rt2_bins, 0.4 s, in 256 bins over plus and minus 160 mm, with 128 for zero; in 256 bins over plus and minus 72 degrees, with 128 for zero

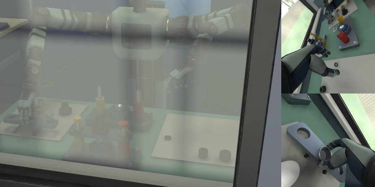R 609 -343 51, 0 0 -100, 100 -1 0, 48, tips 13 8 105, 20 69 105, 6 69 105, -8 36 47. L 453 245 173, 0 0 -100, -59 81 0, 56, tips 12 -5 105, 20 -73 105, 5 -73 105, -9 -34 55. Base. Camera 1944 450 844, -88 -21 -42, -23 97 -1

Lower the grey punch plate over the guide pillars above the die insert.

0 103 181 168 128 128 128 149 128 128 128 128 128 128 128 128 128 128 128 128 128 128 128 128 128 128 77 128 128 128 128 128 128 128 128 128 128 128 128 128 128 128
